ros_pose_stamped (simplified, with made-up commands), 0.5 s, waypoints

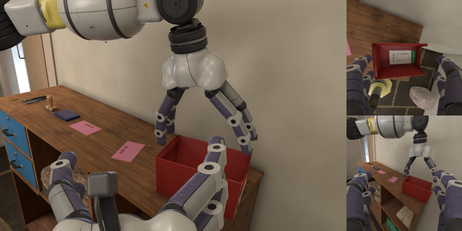R 603 -96 1225, 60 80 -7, 80 -58 16, 202, tips 29 -117 235, 29 116 235, -29 116 235, -29 -116 235. L 871 39 1148, 24 -9 -97, 44 -88 19, 202, tips 29 118 234, 29 -117 234, -29 -116 235, -29 116 235. Camera 429 -383 1472, 57 72 -41, 80 -60 5
right_pose: {position: {x: 0.6028, y: -0.0963, z: 1.2254}, orientation: {x: -0.626, y: -0.378, z: -0.633, w: 0.255}}
right_gripper: {position: 0.2017}
right_thumb: {thumb_x: 0.0295, thumb_y: -0.1166, thumb_z: 0.2346}
right_index: {index_x: 0.0295, index_y: 0.1164, index_z: 0.2347}
right_middle: {middle_x: -0.0295, middle_y: 0.1164, middle_z: 0.2347}
right_ring: {ring_x: -0.0295, ring_y: -0.1164, ring_z: 0.2347}
left_pose: {position: {x: 0.8710, y: 0.0387, z: 1.1478}, orientation: {x: 0.963, y: 0.238, z: 0.106, w: 0.072}}
left_gripper: {position: 0.2017}
left_thumb: {thumb_x: 0.0295, thumb_y: 0.1183, thumb_z: 0.2343}
left_index: {index_x: 0.0295, index_y: -0.1167, index_z: 0.2345}
left_middle: {middle_x: -0.0295, middle_y: -0.1161, middle_z: 0.2345}
left_ring: {ring_x: -0.0295, ring_y: 0.1163, ring_z: 0.2347}

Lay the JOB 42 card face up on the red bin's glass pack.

right_index: {index_x: 0.0295, index_y: 0.1163, index_z: 0.2347}
right_middle: {middle_x: -0.0295, middle_y: 0.1163, middle_z: 0.2347}
right_ring: {ring_x: -0.0295, ring_y: -0.1163, ring_z: 0.2347}
left_pose: {position: {x: 0.8579, y: 0.0929, z: 1.1498}, orientation: {x: 0.952, y: 0.249, z: 0.154, w: 0.091}}
left_gripper: {position: 0.1687}
left_thumb: {thumb_x: 0.0295, thumb_y: 0.1000, thumb_z: 0.2346}
left_index: {index_x: 0.0295, index_y: -0.0936, index_z: 0.2348}
left_middle: {middle_x: -0.0295, middle_y: -0.0932, middle_z: 0.2349}
left_ring: {ring_x: -0.0295, ring_y: 0.0936, ring_z: 0.2350}
